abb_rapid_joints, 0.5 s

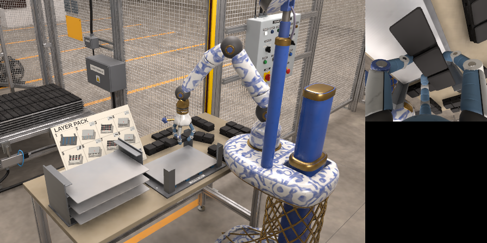R joints -33 27 -3 117 2 36 89, 410 205 904, 0 -1 -100, 50 -87 1, 57, tips 0 -35 145, 38 22 147, -29 12 145. Torso joints 553. Base. Camera -773 1329 1773, 66 -62 -43, -68 -73 1
MoveAbsJ [-33.4,27.3,-3.3,116.8,1.8,36.1,88.9], vmax, fine, tool0;
g_MoveTo 57.3;
Set_thumb [0.0,-34.6,145.4];
Set_index [38.0,22.3,146.7];
Set_middle [-28.7,12.4,144.8];
Set_torso [553.3];
Set_base [0.0,0.0,0.0];

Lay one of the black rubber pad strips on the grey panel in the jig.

MoveAbsJ [-32.7,32.8,-2.6,117.7,2.9,29.3,87.8], vmax, fine, tool0;
g_MoveTo 42.4;
Set_thumb [0.0,-25.8,143.1];
Set_index [18.0,8.3,141.7];
Set_middle [-15.7,12.4,141.8];
